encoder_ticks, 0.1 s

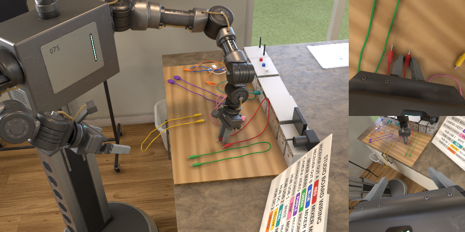R joints -50 130 43 130 -14 18 88, 432 -144 357, 5 75 -66, 100 -6 0, 110. L joints 75 50 -104 88 -61 5 -170, 472 359 26, -11 -22 -97, -89 46 0, 21. Torso joints 913. Base. Camera 1078 -603 1028, -52 59 -62, 77 63 -6
1481,3529,2540,3522,1887,2253,3052,110,2899,2617,860,3052,1355,2105,115,21,913,0,0,2048

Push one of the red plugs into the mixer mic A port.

1480,3530,2540,3520,1887,2253,3052,110,2898,2616,860,3050,1356,2105,114,15,913,0,0,2048
